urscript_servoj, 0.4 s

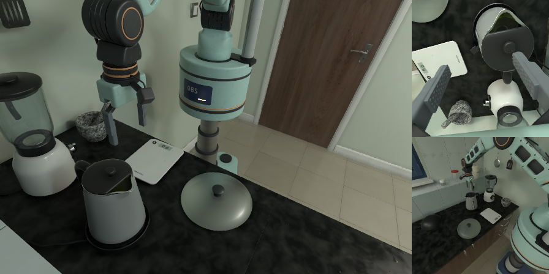R joints -19 49 -13 74 11 59 95, 684 132 337, 0 -1 -100, 100 0 0, 80. Torso joints 376. Camera 991 484 662, -72 -36 -60, -50 86 8
servoj([-0.3282, 0.8528, -0.2204, 1.2870, 0.1850, 1.0225, 1.6528])
rq_move(0)
set_torso([0.376])

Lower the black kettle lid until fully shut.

servoj([-0.3278, 0.8535, -0.2201, 1.2858, 0.1848, 1.0235, 1.6519])
